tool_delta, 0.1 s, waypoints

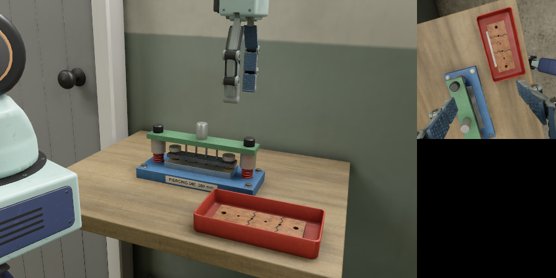R 62 123 661, 1 100 -1, -36 0 -93, 100. Base. Camera 355, 1 31 95, 100 -3 0

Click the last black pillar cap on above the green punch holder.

done
